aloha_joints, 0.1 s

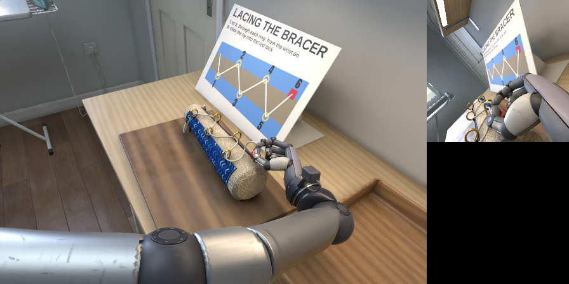R joints 90 48 57 46 29 -80 -22, 580 -214 125, -33 94 2, 95 33 0, 0, tips 12 31 91, 16 44 92, 5 38 53, -8 37 47. Torso joints 651. Base. Camera 210 -491 509, 52 57 -63, 74 -67 1
[1.578, 0.835, 1.001, 0.795, 0.511, -1.405, -0.390, 0.00, 0.012, 0.031, 0.091, 0.016, 0.044, 0.092, 0.005, 0.038, 0.053, -0.008, 0.037, 0.047, 0.651, 0.000, 0.000, 0.000]

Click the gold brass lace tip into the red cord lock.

[1.578, 0.834, 1.000, 0.793, 0.511, -1.405, -0.390, 0.00, 0.012, 0.030, 0.091, 0.016, 0.046, 0.092, 0.005, 0.038, 0.052, -0.008, 0.037, 0.047, 0.651, 0.000, 0.000, 0.000]
